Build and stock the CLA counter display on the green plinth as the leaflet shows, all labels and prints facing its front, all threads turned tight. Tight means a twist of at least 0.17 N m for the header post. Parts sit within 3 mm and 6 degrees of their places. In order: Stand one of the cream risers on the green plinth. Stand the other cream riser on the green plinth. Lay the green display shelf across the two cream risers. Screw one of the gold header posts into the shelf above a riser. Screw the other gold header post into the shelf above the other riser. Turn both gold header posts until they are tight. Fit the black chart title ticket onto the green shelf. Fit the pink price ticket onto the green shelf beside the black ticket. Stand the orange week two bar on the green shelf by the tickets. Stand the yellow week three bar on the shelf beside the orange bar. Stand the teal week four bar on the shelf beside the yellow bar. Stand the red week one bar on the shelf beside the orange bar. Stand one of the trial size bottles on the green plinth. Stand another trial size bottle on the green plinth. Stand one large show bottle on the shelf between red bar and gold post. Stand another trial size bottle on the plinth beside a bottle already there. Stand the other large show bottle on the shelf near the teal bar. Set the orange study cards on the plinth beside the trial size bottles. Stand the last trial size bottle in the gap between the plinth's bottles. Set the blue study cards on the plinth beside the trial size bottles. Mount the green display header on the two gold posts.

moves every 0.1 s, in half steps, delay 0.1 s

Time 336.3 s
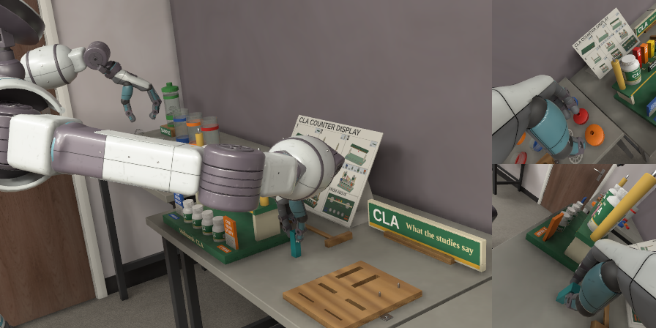C517 R516670630501600500443500582005t521539653i525574654m509554591e484589515 L396606763500600500405500470049t522477653i534408655m509408654e259566746

R500484500i503478492m500500496
R500460500t503522493m500500496
R500430500m500500496
R498408500m500500496e503460490
R498394500e503454490
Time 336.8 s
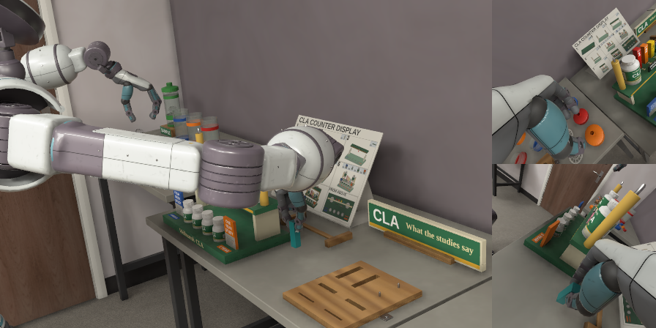C517 R516654630501600501443500582004t521539653i524573655m509554584e484584512 L396606763500600500405500470049t522477653i534408655m509408654e259566746

R500388500m500500496e503454492
R500392500e503458494
R502388500t504522493m500501497e502458496
R498388504498502502500e502458498
R495388507498506502500e502458500
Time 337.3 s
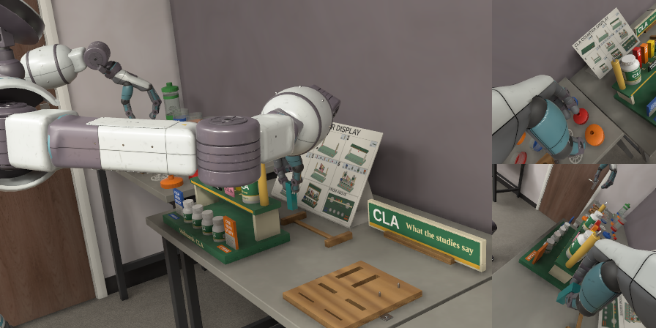C517 R516629630501600501444500583004t521539653i524573655m509555580e484573510 L396606763500600500405500470049t522477653i534408655m509408654e259566746

R490390515500512500500m500501498e502458500
R487390523500520500500e499456496
R480396532500530500500e500456500
R472400543500540500500e498454500
R463414556500550500500e499450506
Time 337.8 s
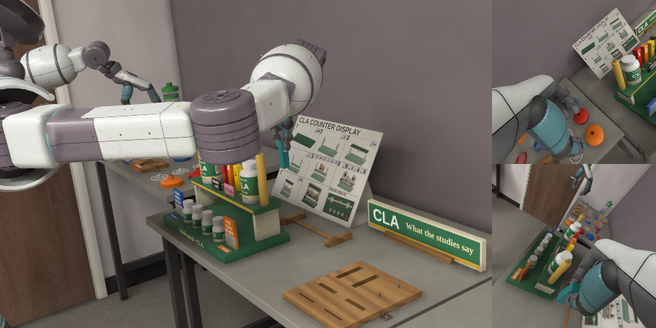C517 R511602636501600500463501593005t521539653i524573655m509556578e484562510 L396606763500600500404500470049t522477653i534408655m509408654e259566746

R457422569502560500500
R452446575502566500500
R450466574502568500500
R452484575502568498500e504450535
R455504573502568498500e506450551
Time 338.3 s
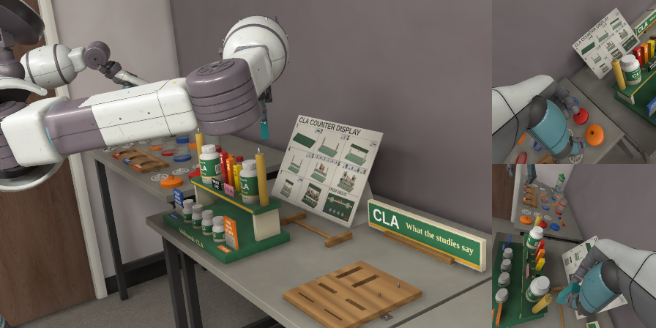C517 R499589657500600499525501597005t521539653i524573655m509556578e485549517 L396606763500600500405500470049t522477653i534408655m509408654e259566746

R455518573502568498500e513478570
R455540573500566498500e520504585
R455564573500566498500
R461576568500560496500
R465594556500550498500
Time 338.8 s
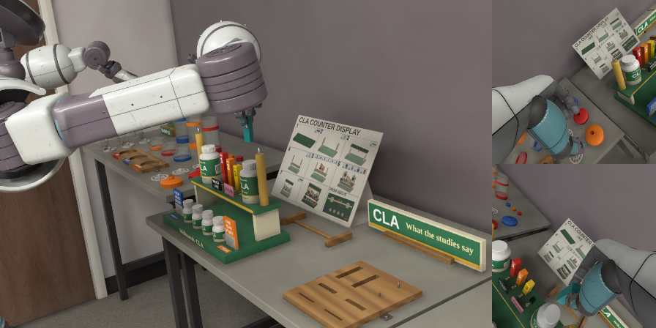C517 R489599673500600500569500572005t521539653i524573655m509556578e489547539 L397606763500600500404500470049t522477653i534408655m509408654e259566746

R473604541500538498500e508530582
R480608530500528498500e506538567
R488610519500520498500e506548549
R493614511498512500500e506556535
R497590506t505522493i504479492e504546519
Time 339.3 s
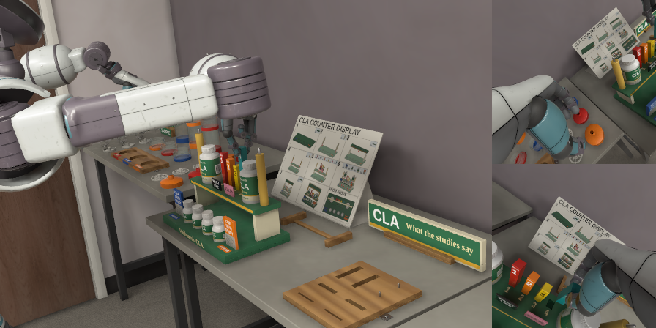C517 R485626680501600499585500553005t521539653i524573655m509556578e491558554 L396607763500600500405500470049t522477653i534408655m509408654e259566746

R498566502500502498500e501532510
R498546498
hold
hold
R500500500
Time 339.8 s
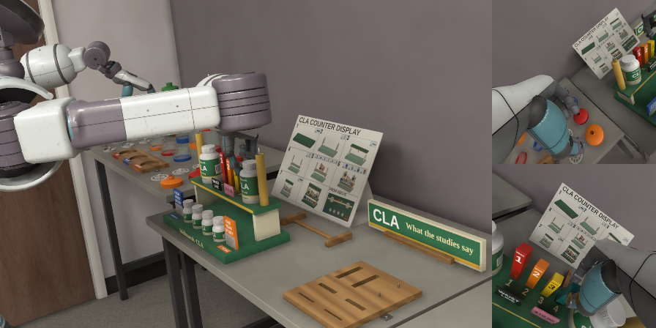C517 R485636681501600500585499553005t522539653i525573655m509556578e491562556 L396606763500600500405500470049t522477653i534408655m509408654e258566746

hold
R500502502498502500500
R500504502498508498500
R500506502499510496500
R500508500498506498500
R500510500
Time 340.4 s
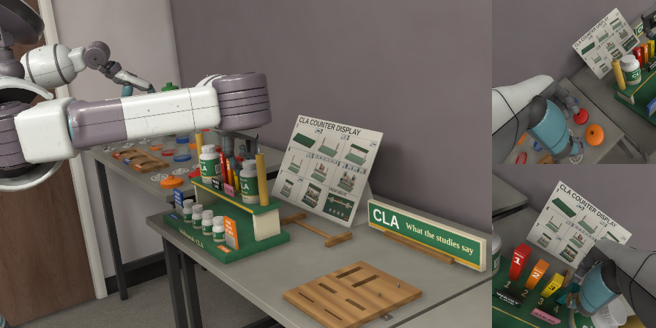C517 R485637681503600498587498549005t522539653i525573655m509556578e491563558 L396606763500600500405500470049t522477653i534408655m509408654e259566746

R500512500
R498510500
hold
hold
R500502500
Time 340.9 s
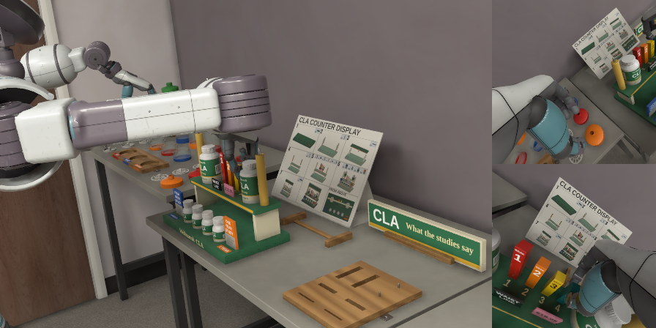C517 R485639681503600498587498549005t522539653i525573655m509556578e491564559 L396606763500600500405500470049t522477653i534408655m509408654e259566746

R502508500
R502512500
Rt505522493
R500502500
hold
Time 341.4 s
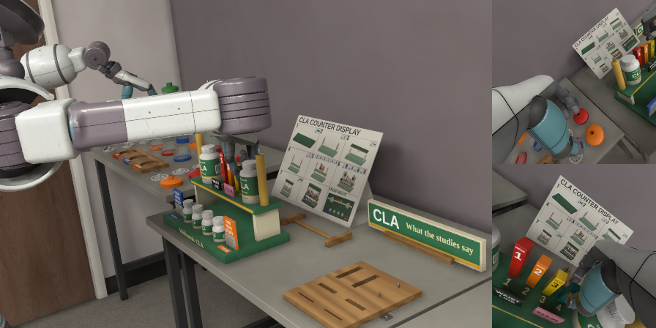C517 R485641681503600498587498549005t522539653i525573655m509556578e491565559 L396606763500600500405500470049t522477653i534408655m509408654e259566746

R500500500
hold
Rt503517495i501484495
Rt501506499i500495499
R500502500t500499500i501500500
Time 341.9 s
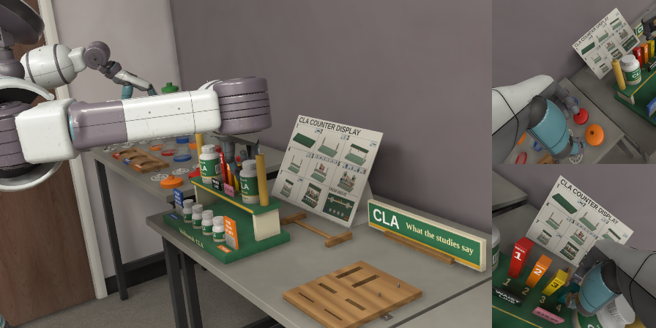C517 R485641681503600498587498549006t522539653i524574655m509556578e491565559 L396606763500600500405500470049t522477653i534408655m509408654e259566746

R500502500i501500500
R500500500t500499500i500500499
R500498500i500501500
R500496500t500498500i500503500
R500496500t500495500i499507500m500499504
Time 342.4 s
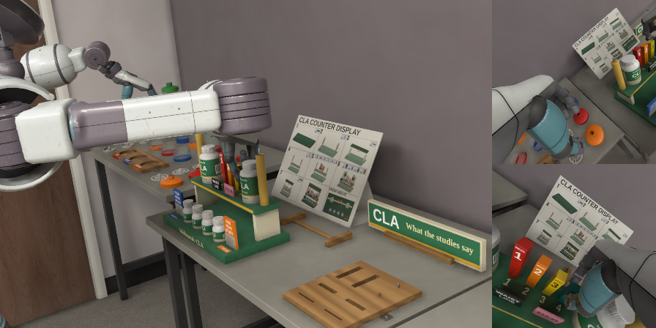C517 R485641681503600498587499549009t522537653i525577655m509556578e491565559 L396606763500600500405500470049t522477653i534408655m509408654e259566746

R500494500m500498508
R500484500t500498500m500498509e500484502
R500472500i499501500m500499509
R500458500t499501500m500501506
R500450500m500500503
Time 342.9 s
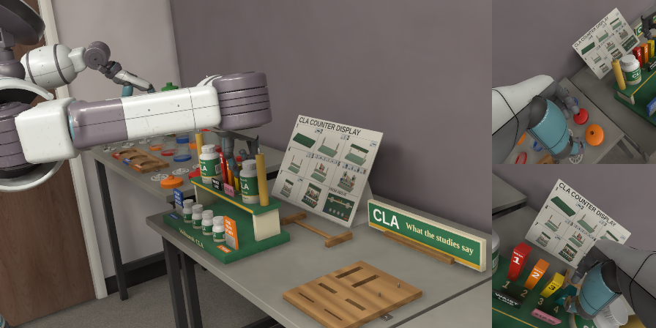C517 R485635681503600498587498549015t522533653i523583655m509554590e491562558 L396606763500600500405500470049t522477653i534408655m509408654e259566746

R500452500m500501502
R500466500
R500482500e498482504
Re498488504
hold
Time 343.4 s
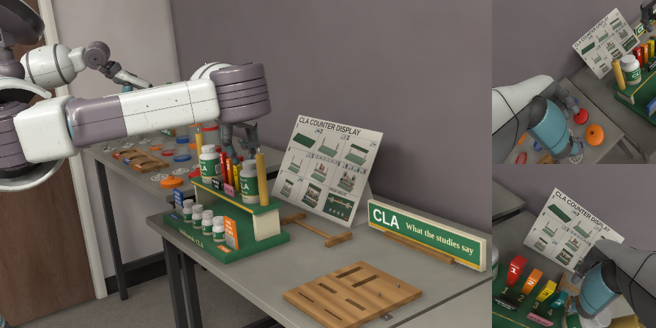C517 R485627681503600498587498549015t521533653i523583655m509555592e491557558 L396606763500600500405500470049t522477653i534408655m509408654e259566746

hold
hold
Rt500495501i500507501m499500505
Rt500481503i501519503m499502524
Rt500465501i504530502m497527550
Rt501463498i508534498m499565553
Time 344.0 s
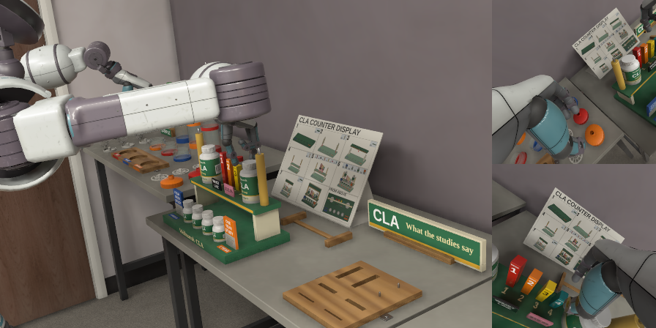C517 R485628681503600498587499549034t521521656i524597658m508554610e491557558 L396606763500600500405500470049t522477653i534408655m509408654e258565746

Rt501472496i509525496m501563533
Rt500485497i506516497m503544510
Ri503507498m502521500
hold
R500496500t500503501i501499501m501498500
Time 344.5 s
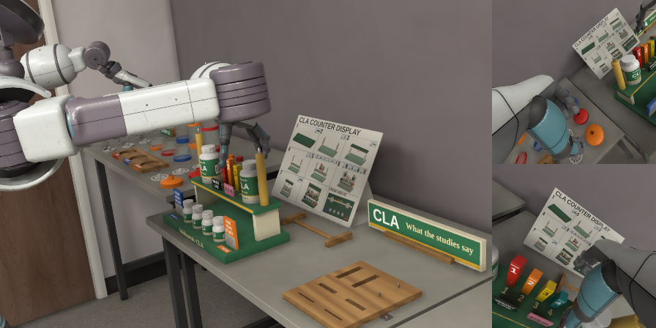C517 R485628681503600498587499549119t521487652i533628654m509628655e491557558 L396606763500600500405500470049t522477653i534408655m509408654e258565746

R502474498t500506501i500498500m500491500
R506448497t500510501i500494500m500488500
R521424491t500511501i500492500m500489500
R539416481t500510500i500491500m500489500e496454469
R560420471t500510500i500490500m500489500
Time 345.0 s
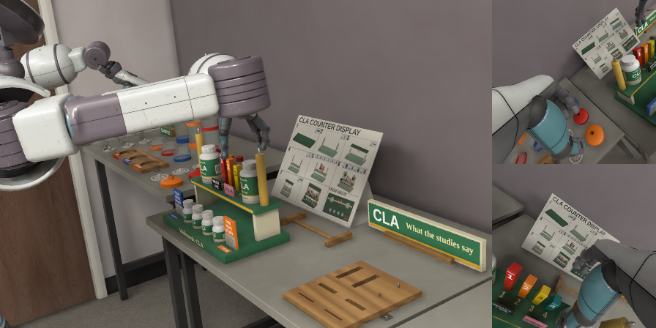C517 R488616680503600498587498549098t522498654i533619655m509615655e490551554 L396606763500600500405500470049t522477653i534408655m509408654e258566746

R577436463t500510500i500490500m500489500
R592460455500498500500t500511500i500490500m500490500
R599478452t500511500i500490500m500490500e497502439
R603496452t500510500i500489500m500489500e497506443
R602502454502500500500t500509500i500489500m500489500e496510447
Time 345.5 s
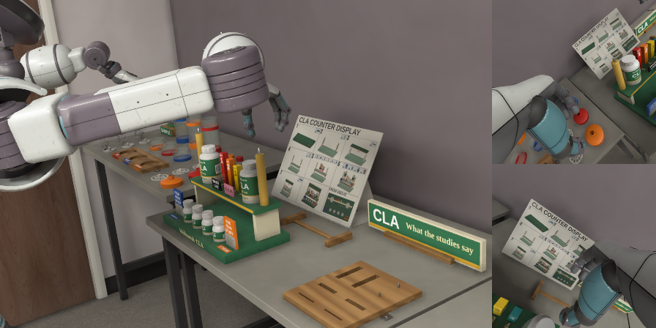C517 R509604669503600498587499550065t522515653i533603655m509598655e489549539 L396606763500600500405500470049t522477653i534408655m509408654e259566746

R601512452t500509500i500489500m500489500e496516449
R599522452t500509500i500489500m500495500e497522457
R598526454500498500500t500510500i500493500m500495500e497522461
R598530454t500504500i500495500m500496500e498522469
R598534454t500504500i500496500e497520473
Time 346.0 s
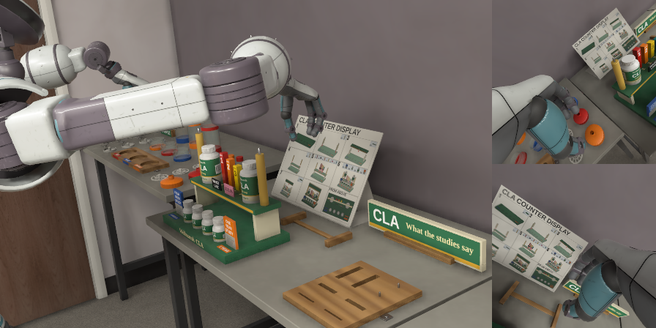C517 R534608657502600498586499551037t522529654i533587655m509586655e489553529 L396606763500600500405500470049t522477653i534408655m509408654e258566746

R596540454502500500500t500502499i500498499
R594540455t500509498i500495499m500496499
R592546455t500501500i501500500m501500500
R592548457t500504499i500498500m500498499e501524494
R592552457t500498501i500501501m500502501e502524500
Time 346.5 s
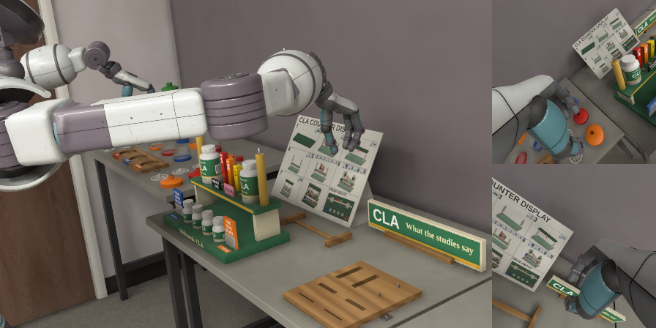C517 R559619645501600499586500551028t522534653i534583654m509582654e489560526 L396606763500600500405500470049t522477653i534408655m509408654e259566746

R590554459500498498500m500502500e501526504
R588556459i500501500e503530510
R586560460e502532514
R584566460502500500500e503538521
R579568463e504540529
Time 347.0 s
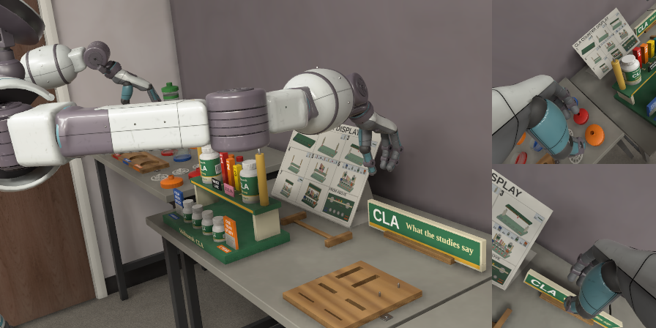C517 R581633634501600499586500552030t521533653i534583654m509584654e490568530 L396606763500600500405500470049t522477653i534408655m509408654e259566746

R577572465e502542532
R570578470e503546541
R560582473e501550542
R540572483e500542534
R521558491e499532522
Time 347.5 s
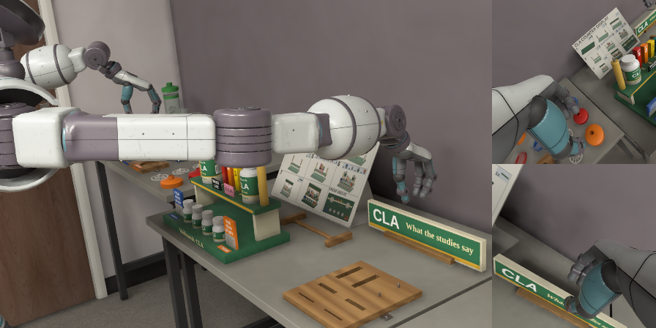C517 R599652625500600500585500552030t521533653i534583654m509584654e490579540 L396606763500600500405500470049t522477653i534408655m509408654e259566746

R506534499500498498500e499520512
R502510500
hold
hold
hold
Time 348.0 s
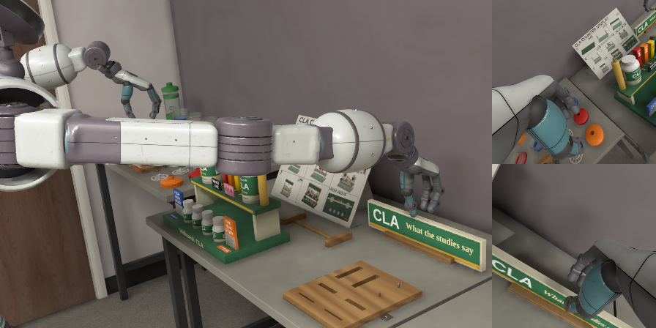C517 R601658625501600500585499553030t521533653i534583654m509584654e490582541 L396606763500600500405500470049t522477653i534408655m509408654e259566746

hold
R502500500
R502498502
hold
hold
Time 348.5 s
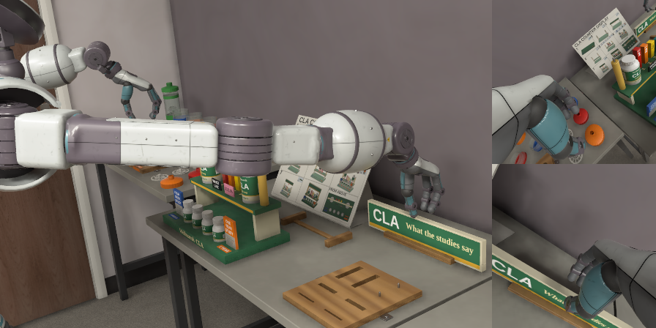C517 R601658625501600500585499553030t521533653i534583654m509584654e490582542 L396606763500600500405500470049t522477653i534408655m509408654e259566746

hold
R500522500
R500542498
R500552500
R502540500
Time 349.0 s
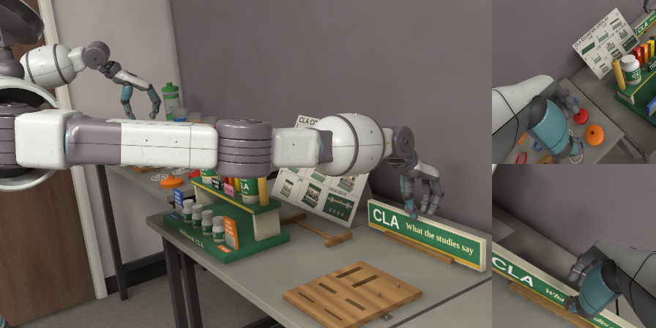C517 R601663625501600500585500553030t521533653i534583654m509584654e490586543 L396606763500600500405500470049t522477653i534408655m509408654e259566746

R500522500
R500506498
hold
hold
R500502500
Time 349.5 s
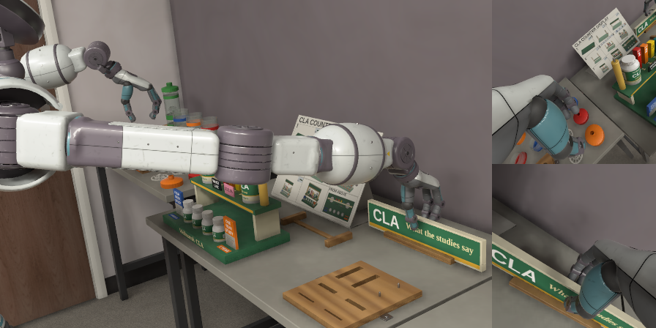C517 R601667625501600500585499553030t521533653i534583654m509584654e489587544 L396606763500600500405500470049t522477653i534408655m509408654e259566746

hold
R500502500
hold
hold
Rt500504500i500497500m500497500
R500502500t500506500i500495500m500495500
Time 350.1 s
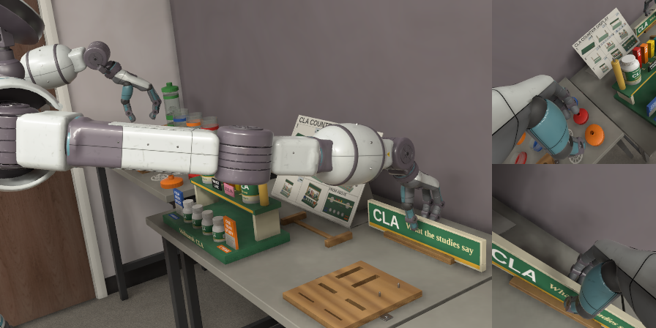C517 R601667625501600500585499553029t522534653i534583654m509583654e489587544 L396606763500600500405500470049t522477653i534408655m509408654e259566746

hold
Rt500505500i500495500m500495500
Rt500504500i500495500m500495500
Rt500504500i500495500m500495500
Rt500505500i500495500m500495500
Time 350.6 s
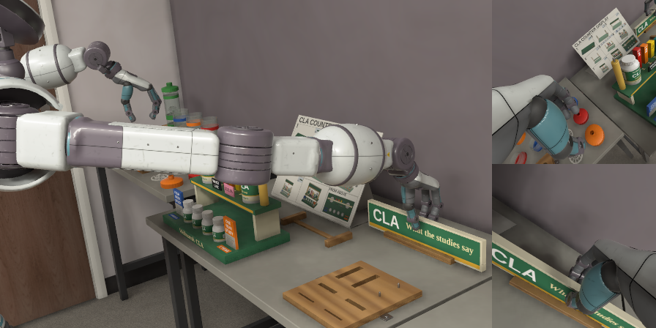C517 R601667625501600500585499553014t522541654i534575655m509575654e489588544 L396606763500600500405500470049t522477653i534408655m509408654e259566746

Rt500505498i500498499m500498499
Rt501516495i499493498m499494497
Rt503526490i498489496m499489495
R500486500t503528489i497486495m499487494
R500460500t503528489i497485495m499486494
R498428500e505456478
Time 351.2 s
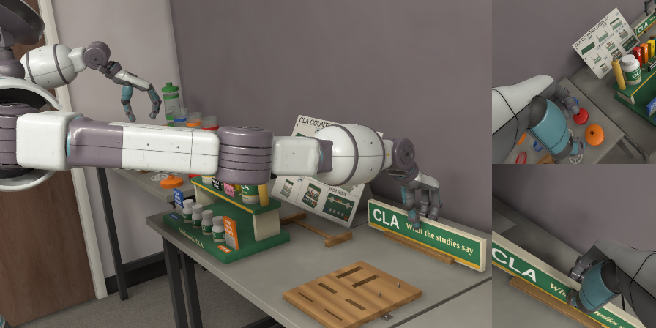C517 R601666625501600500585499553010t522544653i533574655m509574654e490586543 L397606763500600500405500470049t522477653i534408655m509408654e259566746

R494400501e507444475
R481390508e504440468
R461392519e501444462
R442402531e499446460
R429414538e497452461
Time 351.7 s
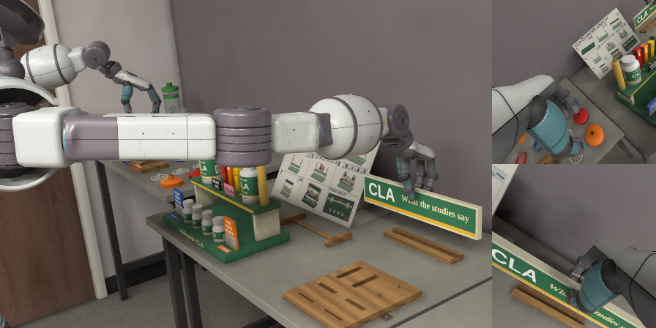C517 R596642627501600500585499552010t522543653i533574655m509574654e490572534 L396606763500600500405500470049t522477653i534408655m509408654e259566746

R420424540e496456467
R414430544e495460473
R410434545e495464477
R407442547e496468485
R407444549e495468489
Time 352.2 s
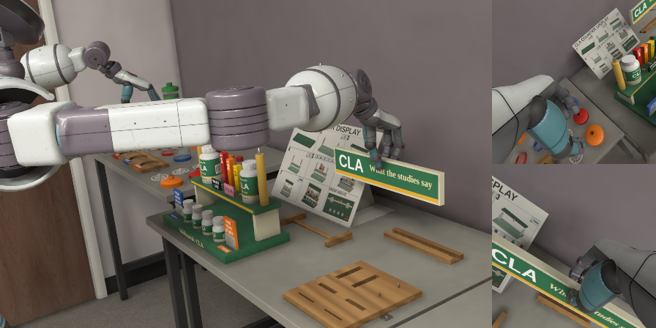C517 R575624638502600500585498552010t522543653i533574655m509574654e489562527 L396606763500600500404500470049t522477653i534408655m509408654e259566746

R405446549e497468496
R403452548e500474504
R403452550e499472508
R403454550e500474514
R403452552e501474522
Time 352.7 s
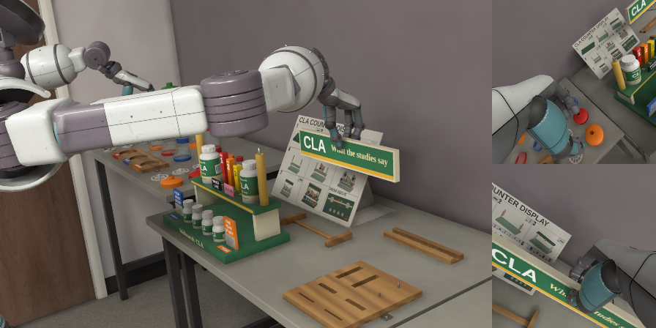C517 R551611650501600500585499552010t522543653i533574655m509574654e489555527 L396606763500600500405500470049t522477653i534408655m509408654e259566746

R401458552e501472524
R401458552e502472532
R399462550e502474534
R399462552e501474538
R399464552e501472544
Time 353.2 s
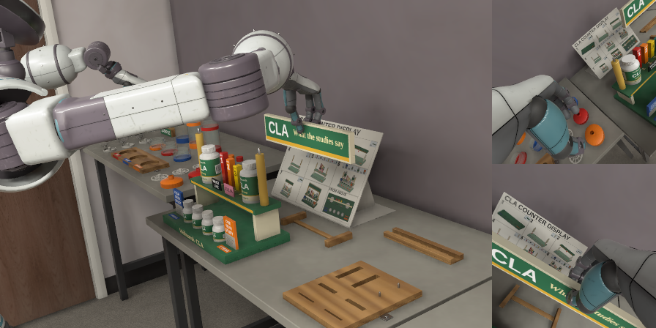C517 R525601664501600500585499552010t522543653i533574655m509574654e489548535 L396606763500600500405500470049t522477653i534408655m509408654e259566746

R399466552e500470550
R399470552e499472554
R399470554e499474560
R399470554e496474564
R397476552e494472566
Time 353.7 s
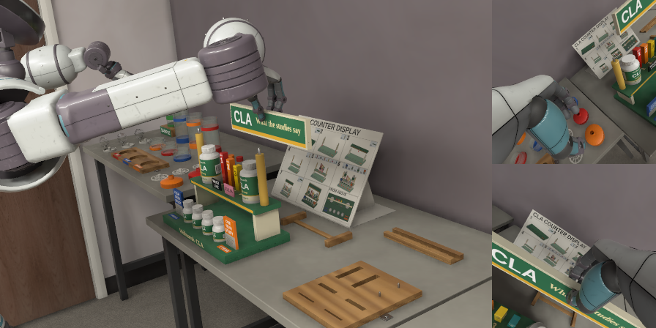C517 R500593677501600500585499552010t522543653i533574655m509574654e489542549 L396606763500600500405500470049t522477653i534408655m509408654e259566746

R397480552e491472569
R401490548e491480571
R416498542e490482561
R442510531500500500500
R468514518
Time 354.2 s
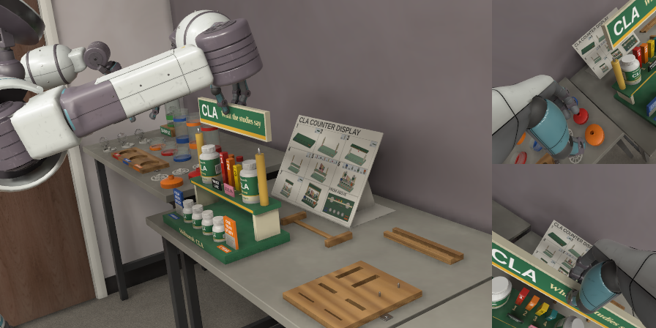C517 R476591690501600500585499552010t522543653i533574655m509574654e486536565 L396606763500600500405500470049t522477653i534408655m509408654e259566746

R487510506
R498500500
hold
hold
hold
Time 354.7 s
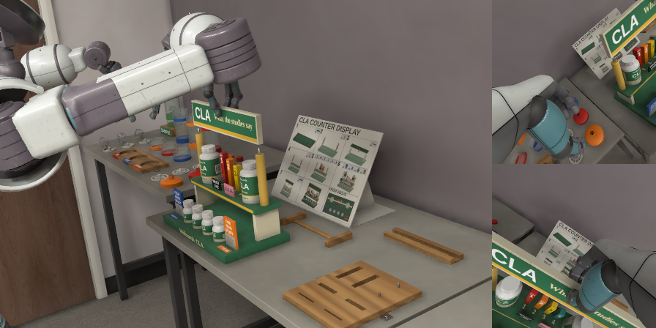C517 R473592691501600500585499552010t522543653i533574655m509574654e486537566 L397606763500600500404500470049t522477653i534408655m509408654e259566746

hold
R500498500
hold
R498496500
hold
hold
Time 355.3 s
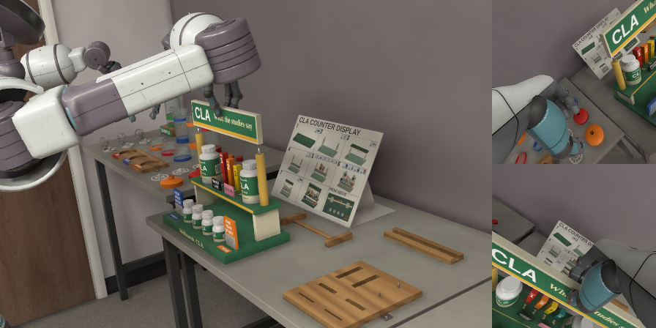C517 R473592691501600500585499552010t522543653i533574655m509574654e486537567 L396606763500600500405500470049t522477653i534408655m509408654e259566746

R498508498502500496500
R498514498505500495500
R498516498504498497500
R500508500
R500510500
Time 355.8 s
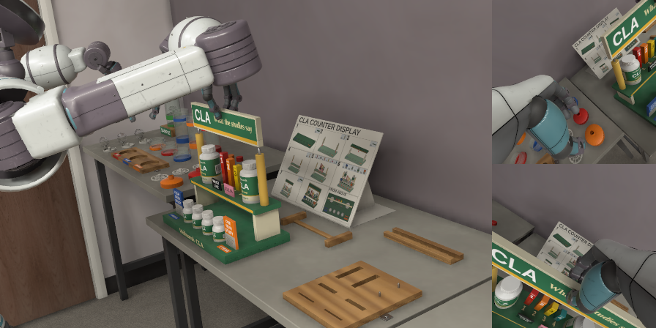C517 R473595691504600502585496553010t522543653i533574655m509574654e487539566 L396606763500600500405500470049t522477653i534408655m509408654e259566746

R498510500
hold
hold
hold
hold
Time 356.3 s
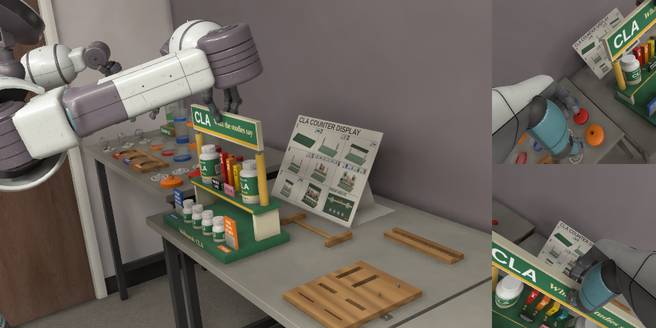C517 R472596691503600503585496553010t522543653i533574655m509574654e487540566 L396606763500600500405500470049t522477653i534408655m509408654e259566746

R500512500
R500524500
R500520500
R500506500t503527490i498485494
hold
hold
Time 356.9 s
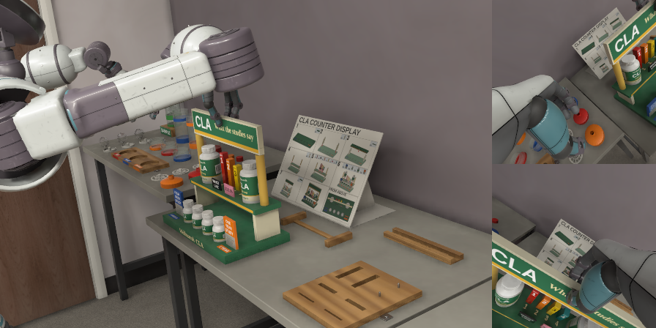C517 R473600691503600502585496553010t522543653i534573655m509574654e488542566 L397606763500600500405500470049t522477653i534408655m509408654e259566746

hold
hold
R502500500t501514496i499492497m499493497
Rt500501500i500499500m500499500
Rt500499500i500501500m500501500
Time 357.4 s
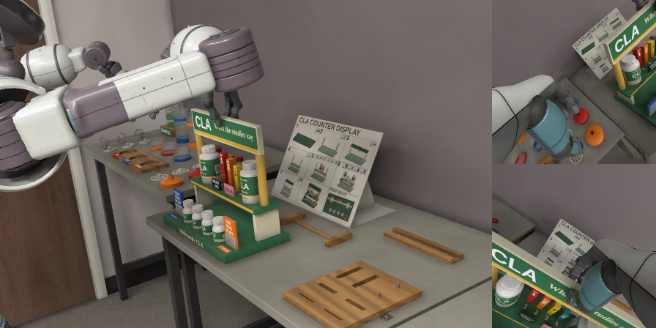C517 R473600691503600502585496553011t522542653i534574655m509574654e488542566 L396606763500600500405500470049t522477653i534408655m509408654e259566746

hold
R500500500t500500499i500501500m500501500
R500498500i500501500m500501500
R498496500t500496500i500505500m500505500
R498492498t500495500
R500474500m500503500e496482498
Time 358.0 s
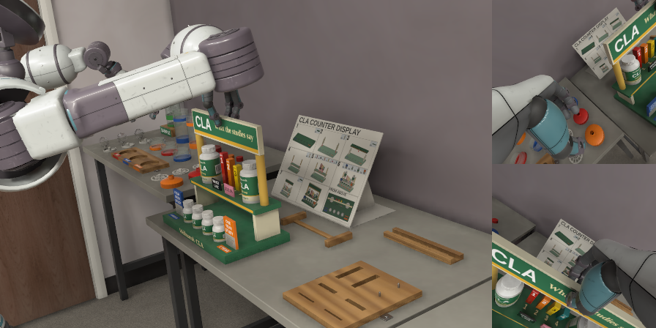C517 R472599691503600502585496553019t522539653i534578655m509578655e488541566 L396606763500600500405500470049t522477653i534408655m509408654e259566746

R502450500i499500500e492468499
R500420496e489454495
R504410484e493458479
R518424452500496500500e497474443
R533460415500494500500e504492404
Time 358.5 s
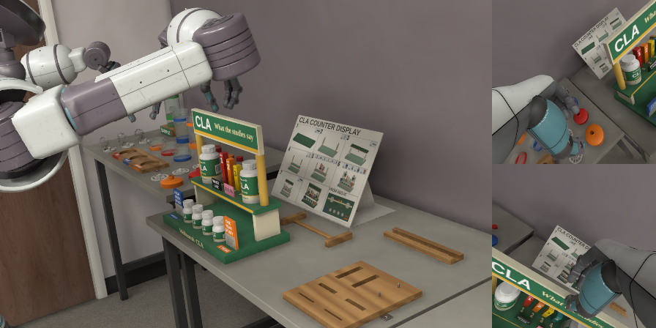C517 R473583689504600503584496553023t522536653i533579655m509580655e486532560 L396606763500600500404500470049t522477653i534408655m509408654e258566746

R542494390498492502500e507512376
R544504387500490502500e502520371
R542512388498490502500
R540516392498492502500
R539520394498492502500
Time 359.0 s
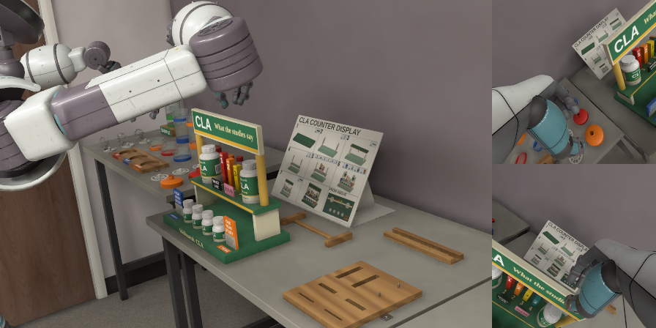C517 R483582662503600502580496560023t522536653i533579655m509580655e486538528 L397606763500600500404500470049t522477653i534408655m509408654e258565746

R541520394498490502500e477534376
R542524392498490502500e469534379
R540526390498492502500e464538385
R540528392498492502500e458540386
R539532394498492502500e451538389
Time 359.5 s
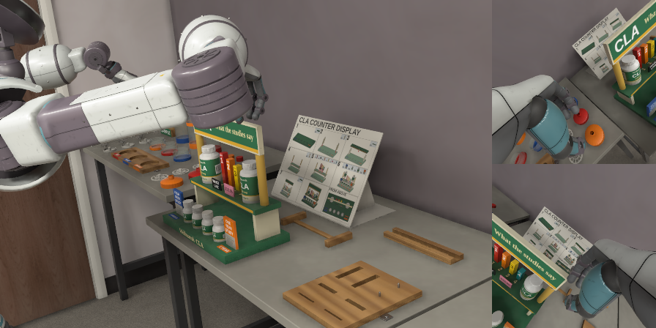C517 R493588634502600501575498566023t522536653i533579655m509580655e478548498 L396606763500600500404500470049t522477653i534408655m509408654e259566746

R541532398500492502500
R539540398498492502500
R536546402498492502500
R533546411498492500500
R524546434
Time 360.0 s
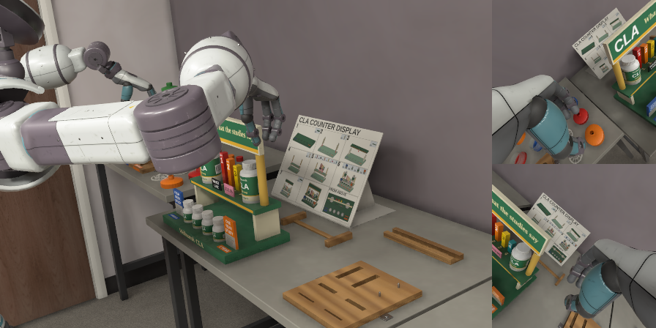C517 R503598608501600500570499572023t522536653i533579655m509580655e463559474 L396606763500600500405500470049t522477653i534408655m509408654e258566746

R515542460500498502500
R508526483
hold
hold
hold
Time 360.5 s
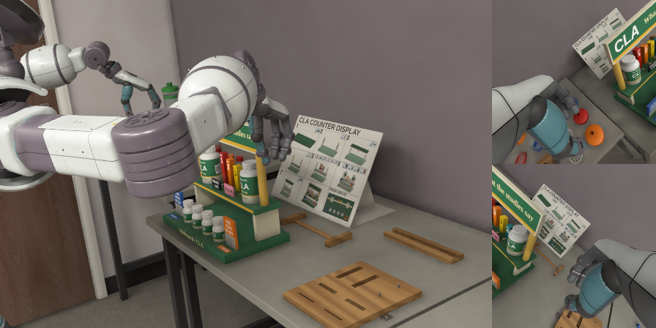C517 R506605600500600500568500573023t522536653i533579655m509580655e460561469 L396606763500600500405500470049t522477653i534408655m509408654e259566746

hold
hold
hold
hold
hold
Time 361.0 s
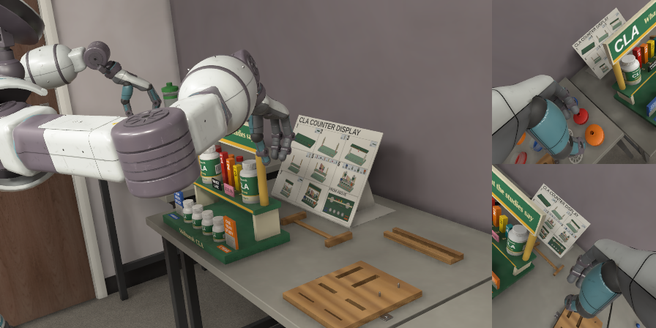C517 R506605600500600500569500573023t522536653i533579655m509580655e460561469 L396606763500600500405500470049t522477653i534408655m509408654e259566746

hold
hold
hold
hold
hold
